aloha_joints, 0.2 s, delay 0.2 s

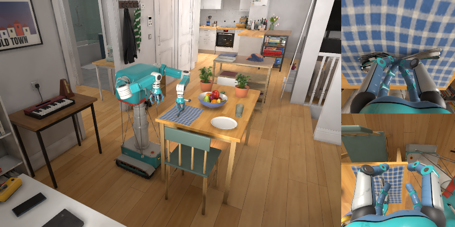R joints 85 68 -56 124 105 -99 -60, 372 -223 196, 0 0 -100, -73 68 0, 55, tips 0 -34 123, 34 0 123, 0 34 123, -34 0 123. L joints 84 27 -74 88 -97 87 37, 458 32 37, 0 -1 -100, 77 -64 0, 0, tips 0 7 122, 9 0 122, 0 -7 121, -8 0 122. Torso joints 330. Base. Camera 1305 -1604 931, -45 77 -45, 87 50 -1
[1.463, 0.465, -1.293, 1.534, -1.694, 1.511, 0.651, 0.00, 0.000, 0.007, 0.122, 0.009, 0.000, 0.122, 0.000, -0.007, 0.121, -0.008, 0.000, 0.122, 1.489, 1.181, -0.984, 2.169, 1.831, -1.720, -1.043, 0.44, 0.000, -0.034, 0.123, 0.034, 0.000, 0.123, 0.000, 0.034, 0.123, -0.034, 0.000, 0.123, 0.330, 0.000, 0.000, 0.000]

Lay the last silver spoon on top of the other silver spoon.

[1.461, 0.469, -1.293, 1.540, -1.695, 1.511, 0.653, 0.06, 0.000, 0.010, 0.123, 0.010, 0.000, 0.124, 0.000, -0.012, 0.125, -0.009, 0.000, 0.123, 1.489, 1.180, -0.984, 2.168, 1.831, -1.720, -1.043, 0.44, 0.000, -0.034, 0.123, 0.035, 0.000, 0.123, 0.000, 0.035, 0.123, -0.035, 0.000, 0.123, 0.330, 0.000, 0.000, 0.000]
